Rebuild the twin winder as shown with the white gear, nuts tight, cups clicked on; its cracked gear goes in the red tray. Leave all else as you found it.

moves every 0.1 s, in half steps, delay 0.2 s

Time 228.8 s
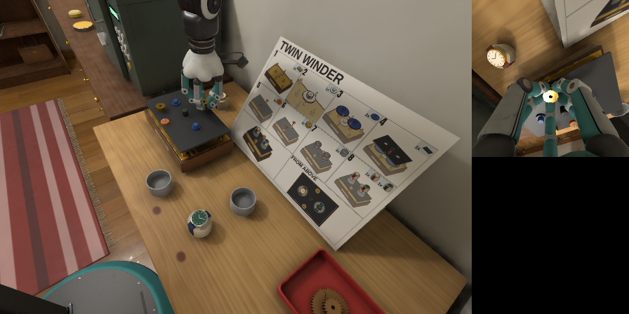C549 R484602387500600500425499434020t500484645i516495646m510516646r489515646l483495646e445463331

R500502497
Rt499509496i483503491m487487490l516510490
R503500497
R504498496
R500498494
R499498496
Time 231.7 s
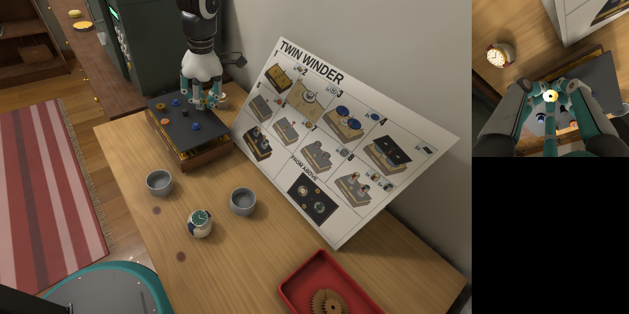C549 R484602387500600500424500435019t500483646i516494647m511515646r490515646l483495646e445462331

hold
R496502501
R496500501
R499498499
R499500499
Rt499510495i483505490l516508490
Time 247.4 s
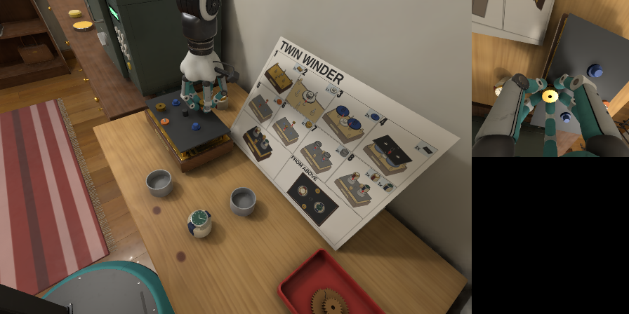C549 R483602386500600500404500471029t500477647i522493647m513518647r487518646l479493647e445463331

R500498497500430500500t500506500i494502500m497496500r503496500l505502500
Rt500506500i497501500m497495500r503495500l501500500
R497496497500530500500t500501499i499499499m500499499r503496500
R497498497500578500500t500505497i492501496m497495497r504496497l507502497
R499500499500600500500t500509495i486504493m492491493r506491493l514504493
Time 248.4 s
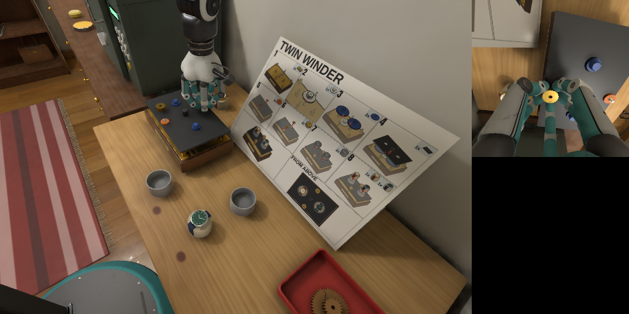C549 R484603387500600500410500544019t500482647i517495647m510514646r490514646l483495647e445463331

R497496497500604500500
R497496497500604500500
R497496497500606500500
R497496497500606500500
R497496497500606500500
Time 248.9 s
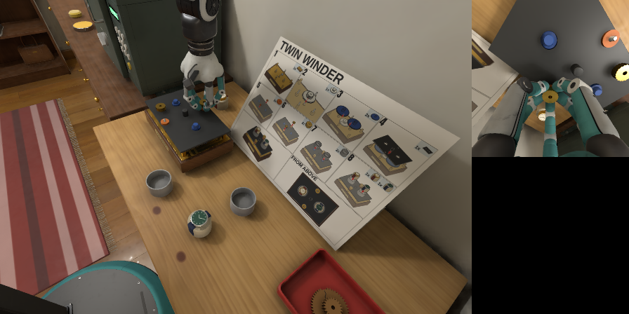C549 R484603386500600500487500599019t500483647i517496647m510514646r489514646l483495647e445463331

R497496497500606500500i484504491l517502491
R497496497500604500500
R497496497500604500500
R497496497500606500500
R497496497500606500500
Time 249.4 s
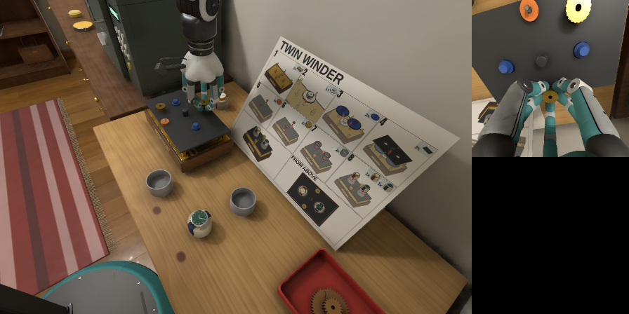C549 R484603386500600500575500567019t500483647i517496647m510514646r489514646l483495647e445463331

R497496497500606500500
R497496497500606500500
R497496497500604500500
R497496497501604499500i484503491r510488491l517501491
R497496497501606499500
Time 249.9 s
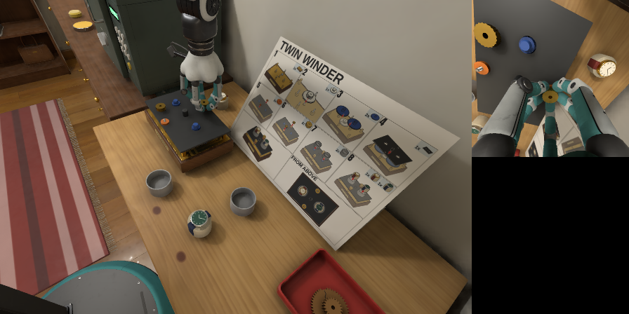C549 R484603386500600499597500475019t500483647i517496647m510514646r489514646l483495647e445463331

R497496497501606501500
R499496499501606501500
R499496499500606500500
R499496499500604500500
R499496499500604500500
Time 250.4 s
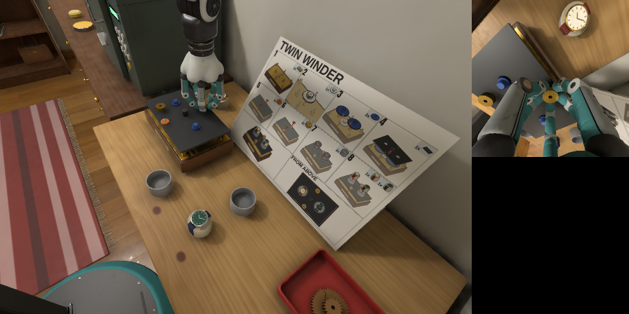C549 R484603386500600500542500409019t500483647i518496647m510514646r490514646l483495647e445463331

R499496499500606500500
R499496499500584500500t500506497i491501496m495494496r504494496l509501496
R499496499500546500500t500501500i499500500m499500500r500499500l501500500
R499496499500518500500t500499500i501500500m500501500r500501500l499500500
hold
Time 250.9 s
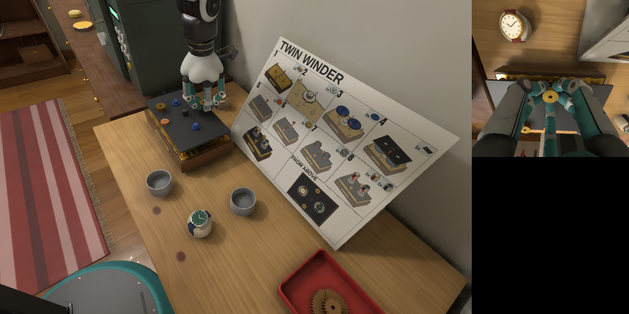C549 R483603386500600500465500406021t500482647i519495648m511515647r489515647l482495647e445463331

Rt500499499i500500499m500500499r500500499l499499499
Ri501500499m500501499r499500499
Rt500496499i504499499m502503499r497503499l496498499
R499498496t500496500i504498500m502503500l497499500
Ri503499500r498502500
R500498497500486500500i501499501r499501501
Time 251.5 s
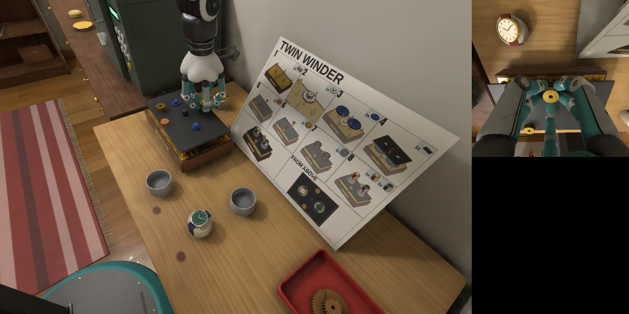C549 R483603387500600500464500407028t500478646i522494647m513518646r487518646l479493646e445463331

R499498499500448500500i499499500
R497498497500412500500
R499498496501398499500
R500496497501396499500
R500496497500394500500
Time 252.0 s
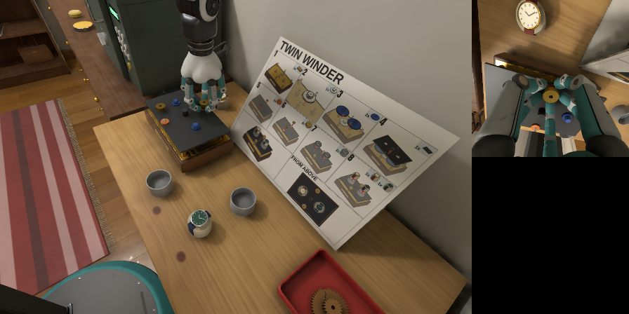C549 R483603386500600500527500404031t500477646i523493647m514519646r486519646l478493646e445463331

R499498499500394500500
R499498499500396500500
R499498499500396500500
R500496497500394500500
R499498496500394500500
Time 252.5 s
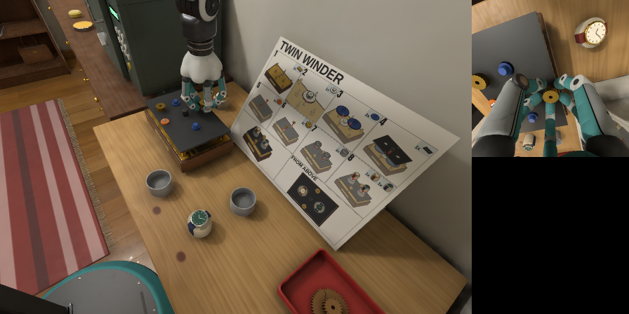C549 R483603387500600500592500460031t500477646i523493647m514519646r486519646l478493646e445463331

R499498496500394500500
R499498499500396500500
R499496499500396500500
R499496499500394500500
R500498497500394500500
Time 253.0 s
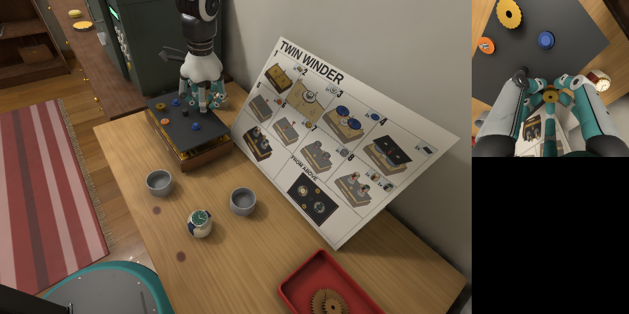C549 R483603387500600500579500562031t500477646i523493647m514519646r486519646l478493646e445463331

R500498497500396500500
R499498496500396500500
R497496497500394500500
R499496499500394500500
R499498499500394500500
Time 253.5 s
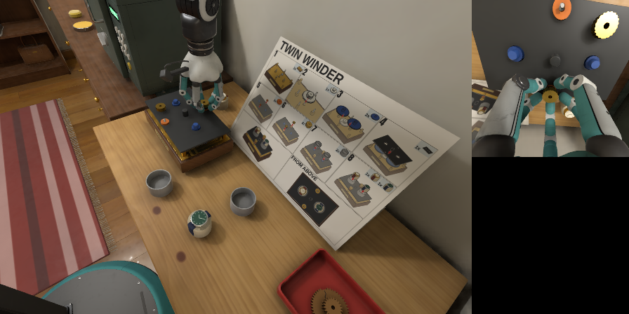C549 R483603386500600500502500600031t500477646i523493647m514519646r486519646l478493646e445463331

R500498497500396500500
R500498497500396500500
R500498497500394500500
R497498497500394500500
R497496497500396500500
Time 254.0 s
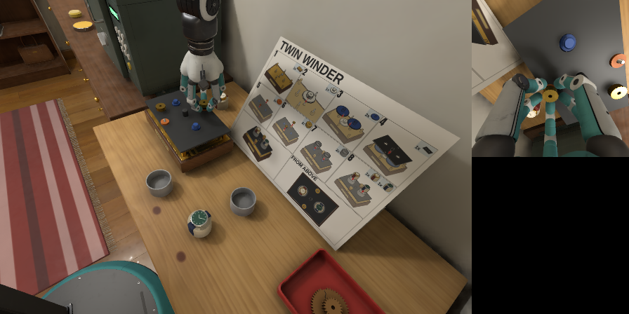C549 R484603387500600500413500549031t500477646i523493647m514519646r486519646l478493646e445463331

R500496497501396499500
R500498497501394499500t500501500i498501500m499499500r501499500l501500500
R499498496500394500500t500504500i495502500m497497500r503496500l504501500
R497498497500398500500t500505500i495502500m497496500
R499498499500428500500t500505500i494502500m497496500r503496500l505501500
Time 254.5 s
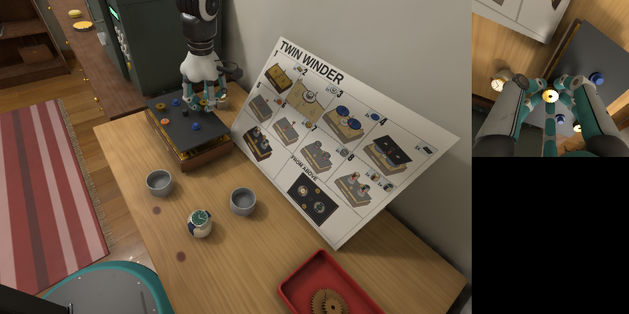C549 R483602386500600500407500464028t500478646i521493647m513518646r487518647l479493647e445463331

R499496499500468500500i499500499m497496500r503496500l505501500
R499498499500522500500t500499500m497496500r501500500l505502500
R499498499500574500500t500504498i492502496m497496497r504495497l505502497
R500498497500600500500t500509495i486505493m494492493r507490493l510503493
R500498497500606500500t500512494i482507491m490488491r509486491l515503491
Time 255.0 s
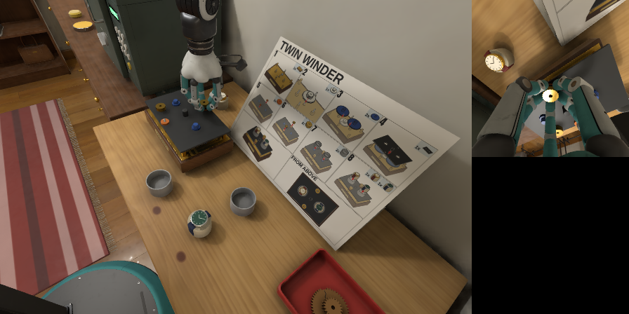C549 R483602387500600499410500457022t500480647i519493647m511515648r489515647l483495648e445463331

R499496496500606500500r509487491
R497496497501606499500i484507491
R497496497501604499500l515502492
R497496497500604500500
R499496499500606500500
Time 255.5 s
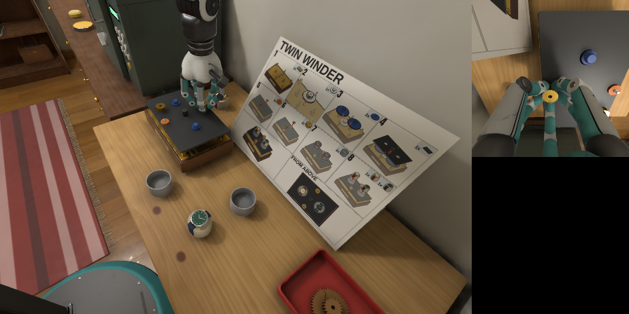C549 R483603386500600500419500559019t500482646i517494647m510514646r489514646l483495646e445463331

R499496499500606500500
R499496496501606501500
R499496496501606501500
R497496497500604500500
R497496497500604500500i485508492r510489492l516501492
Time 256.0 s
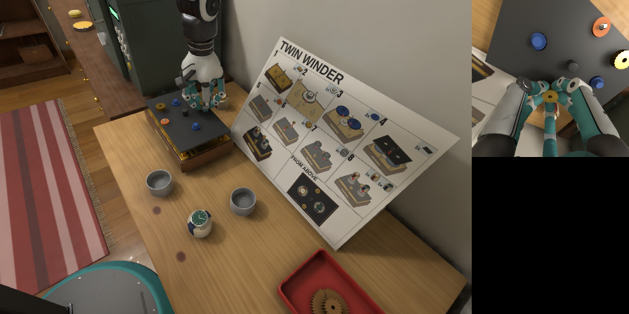C549 R484603386500600500504500600019t500482646i517494647m510514646r489514646l483495646e445463331

R497496497500606500500
R497496497500606500500
R499498499500606500500
R499498499500606500500
R497496497500604500500
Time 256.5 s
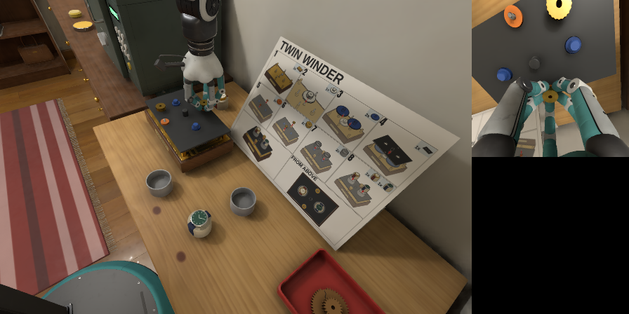C549 R484603387500600500580500560019t500482646i517495647m510514646r488514646l483495647e445463331

R497496497500604500500
R497498497500606500500i485506491m492487491r511488491l516501491
R497498497500606500500
R497496497500606500500
R499496499500606500500
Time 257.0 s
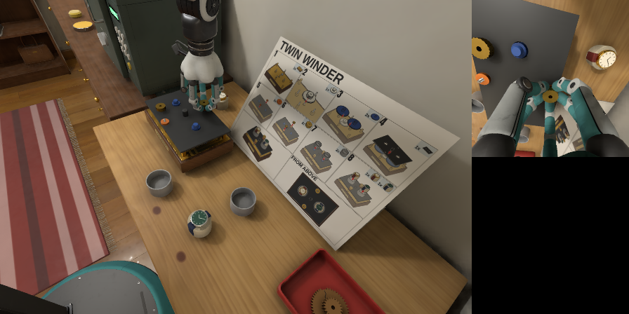C549 R483603386500600500591500458019t500483646i517495647m510514646r489514646l483495646e445463331

R499498499500606500500
R497496497500604500500
R497496497500604500500
R499498499500606500500
R499496499500606500500
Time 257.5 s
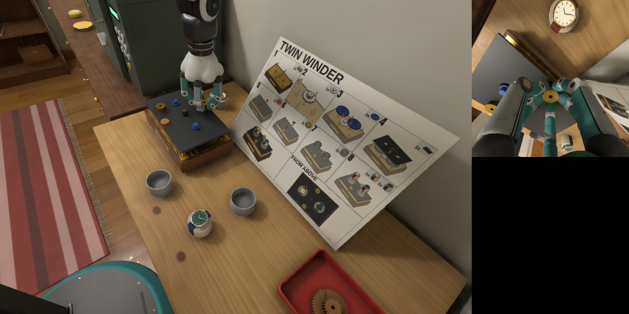C549 R483603386500600500526500403019t500483646i518495647m510514646r489514646l484495646e445463331

R497496497500588500500t500505498i491504496m495493496r506494496l509500496
R497498497500550500500t500501500i499500500m499499500r501499500l501500500
R499498499500518500500t500499500i501500500m500501500r500501500l499500500
R499498499500504500500r499501500
Rt500499499i500500499m500501499l499499499
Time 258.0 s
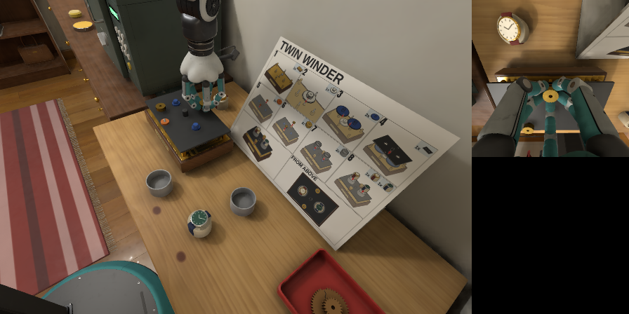C549 R483603387500600500464500407022t500481647i519494648m512516647r489516647l482495647e445463331

Ri501500499r499500499
R499498496t500497500i503499500m502503500r498502500l497498500
Rt500497500i503499500m502503500l497499500
R500496497500480500500t500498500i502500500m501502500
R500496497500440500500t500499500r499501500l498499500
R500498497501408499500
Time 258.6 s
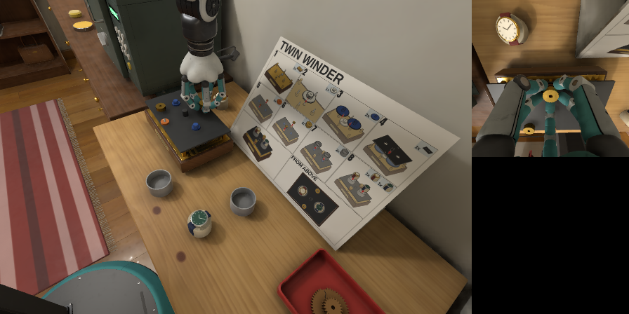C549 R483603386500600500466500406028t500478646i522493647m514518646r487517647l479494646e445463331

R499498499501396499500
R499498499500394500500t500499500r500501500
R499498499500396500500
R499498496500396500500
R499496496500394500500
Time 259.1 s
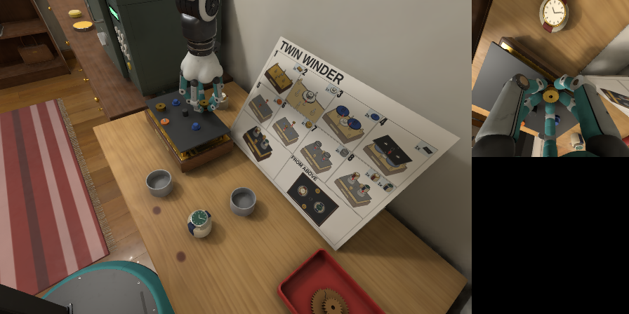C549 R483603387500600500557500418030t500477646i523493647m513519646r486519647l478493646e445463331

R500496497500394500500
R500498497500396500500
R499498499500396500500
R499498499500394500500
R499498499500394500500
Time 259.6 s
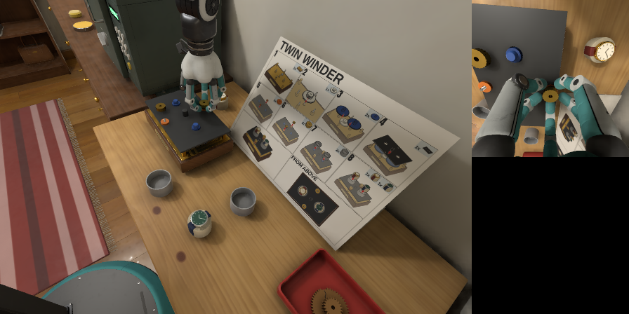C549 R483603386500600500600500502030t500477646i523493647m513519646r486519647l478493646e445463331

R499498496500394500500
R499498496500396500500
R500498497500396500500
R499498499500394500500
R499496499500394500500
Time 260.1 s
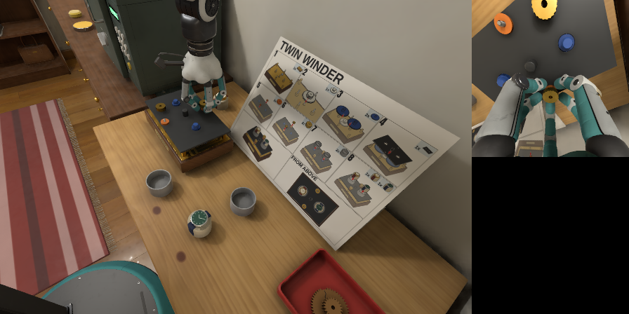C549 R483603386500600500562500578030t500477646i523493647m513519646r486519647l478493646e445463331

R499496499500396500500
R500498497500396500500
R499498496500394500500
R499498496500394500500
R499498499500394500500
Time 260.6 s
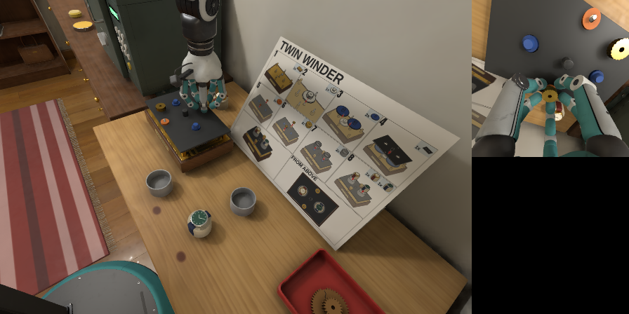C549 R483603386500600500470500595030t500477646i523493647m513519646r486519647l478493646e445463331

R499498499500396500500
R499498499500396500500
R499496496500394500500
R499496496500394500500
R500498497501396499500t500501500i497500499m499499500r501498500l501500500
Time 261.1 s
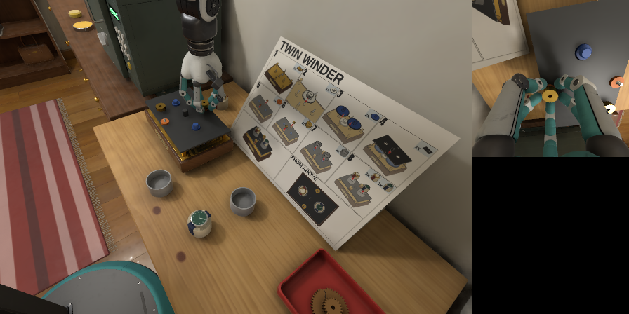C549 R483603386500600499402500518030t500477646i523493647m513519646r486519647l478493646e445463331

R499498499503396500500t500504500i494501499m497496500r503496500l504501500
R499498499500400500500r503496500
R500498497500434500500t500504500i495501500m497496500r503496500l504501500
R499498499500478500500t500504500i501500500m497496500l504501500
R499498499500536500500t500499500m501500500r500500499l504501500
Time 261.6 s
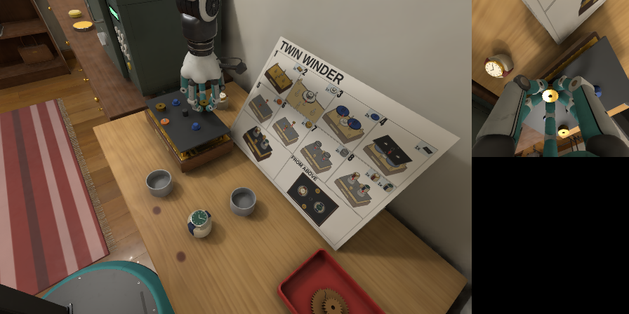C549 R483603386500600500422500437023t500480646i519494647m511516647r489516647l481494646e445463331

R499498499500580500500t500501499i497501498m499497498r502497498l501501499
R499498496500602500500t500506497i489503495m494493495r505491495l506502496
R499498496500606500500t500510496i484505493m491488493r509487493l512503493
R500498497500606500500t500511494i483506491m490487491r510487491l515504491
R500496497500606500500t500510495m491488492
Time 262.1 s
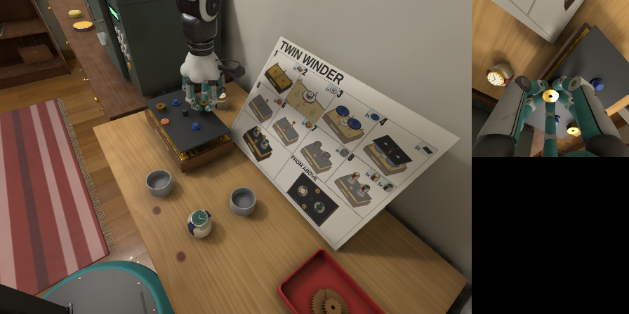C549 R483603386500600500400500499019t500481646i518493647m511514646r489514646l482495646e445463331

R500496497500604500500l515503492
R500496497500604500500i485507491
R499496496500606500500m490488492
R499496496500606500500
R497496497500606500500
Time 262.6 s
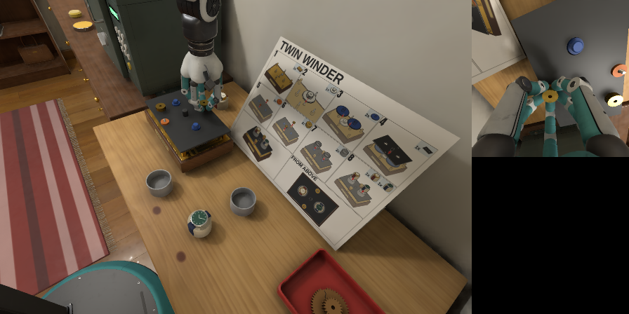C549 R484603387499600500435500576019t500482646i517494647m511513646r490514646l483496646e445463331

R497496497500606500500
R497498497500604500500
R499498496500604500500
R497496497500606500500
R497496497500606500500
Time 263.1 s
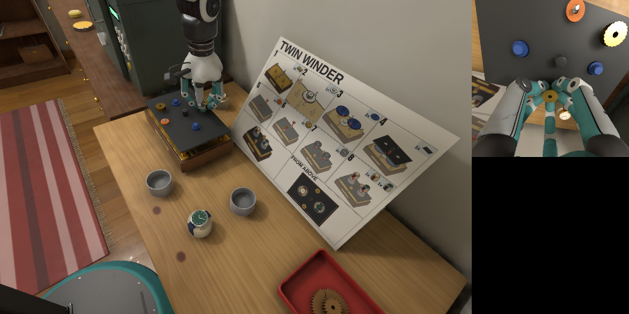C549 R484603387500600500527500596019t500482646i517494646m510513646r489513646l483496646e445463331

R497498497500606500500i484506491r511488491l515501492
R497498497500606500500
R497496497500604500500
R497498497500604500500
R497498497500606500500
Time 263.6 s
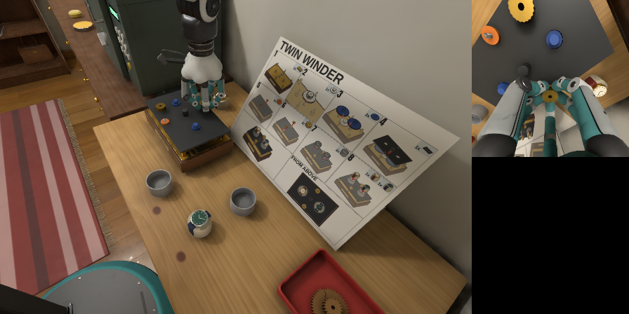C549 R484603386500600500598500522019t500482646i517494646m510514646r490514646l483495646e445463331

R497496497500606500500
R497498497500606500500
R497498497501606501500
R497498497501604501500
R499498499500604500500
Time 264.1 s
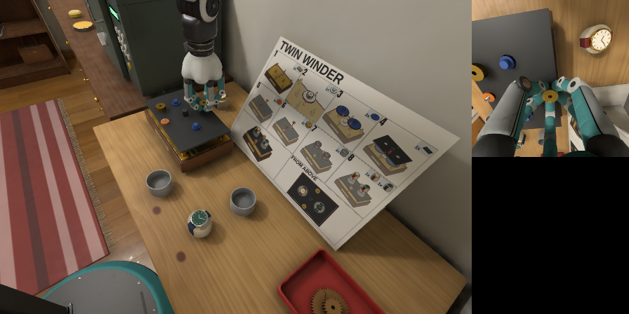C549 R484603386500600500572500431019t500482646i518494647m510514646r490514646l483495646e445463331

R497498500500606500500
R497498500500606500500
R499498499500606500500i485505491m490489492l513501493
R499498499500580500500t500504498i492503497m495495497r505494497l507501497
R499498499500542500500t500500499i500501500m500500501r500500501l501500500
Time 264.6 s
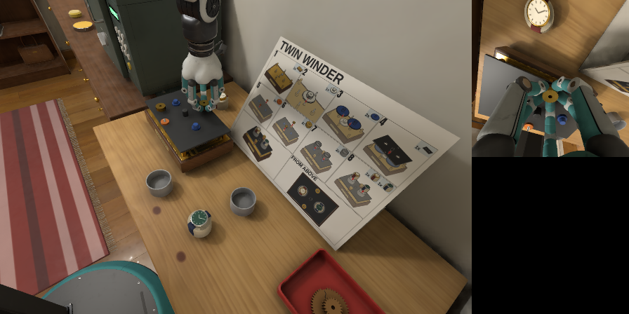C549 R484603386500600500493500400019t500482646i518494647m510513646r490514646l483495646e445463331

R499498499500516500500t500499500i501500500m500501500r500501500l499500500
Rm500500499r500500499
Rt500499500i500500499m500500499r500500499l499499499
Rt500498499i501500499m500501499r499501499
Rt500497500i503499500m501502500r498502500l497498500
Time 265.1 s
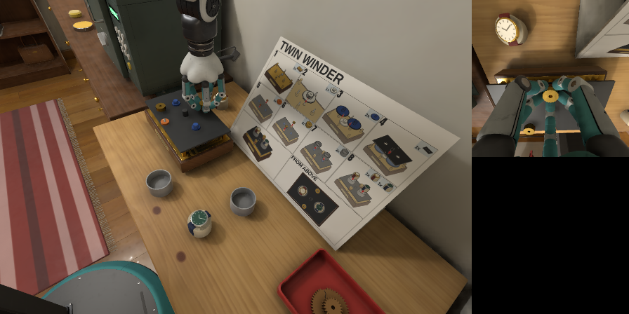C549 R483603386500600500464500407023t500480646i520493647m512515647r489515647l481495646e445464331

Rt500498500m502503499
R500496497500472500500m501502500l499499500
R500496497500430500500m501502500r499502500l499499500
R499496499501404499500t500499501
R497498497501396499500l499499501
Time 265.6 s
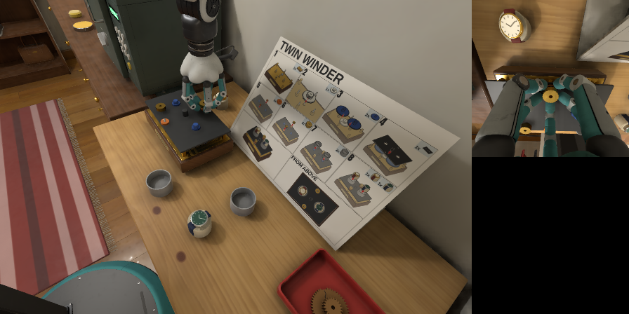C549 R484603386500600499487499401028t500478646i522492647m513518646r487517647l479494646e445464331

R499498496500394500500
R500498497500396500500
R500498497501396501500
R499498499500394500500
R499496499500394500500
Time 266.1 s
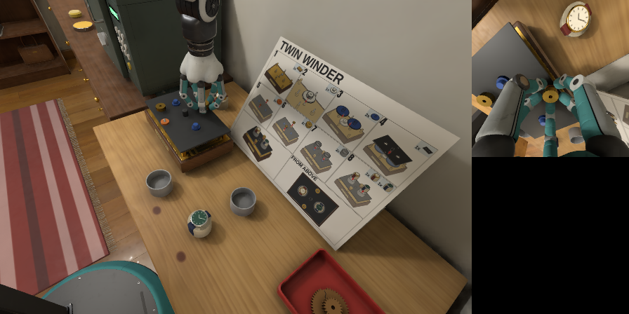C549 R483603386500600500575500433030t500477647i522492647m514519647r486519647l478493647e445463331

R499496499500396500500
R500496497500396500500
R499498496500396500500
R499498496500396500500
R500498497500394500500
